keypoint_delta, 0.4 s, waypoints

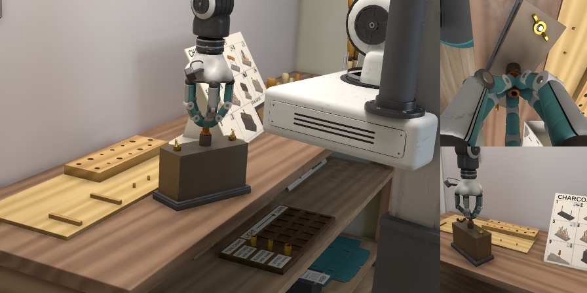R -7 407 1529, 0 100 0, -25 0 97, 7, tips 0 -10 145, 11 -1 145, 7 10 145, -9 9 145, -8 -7 145. Base. Camera 580, 2 29 96, 100 -6 0

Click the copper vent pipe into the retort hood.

R502513499504501477493501522t500527479i463509465m477468465r525469464l534517465 B500500500
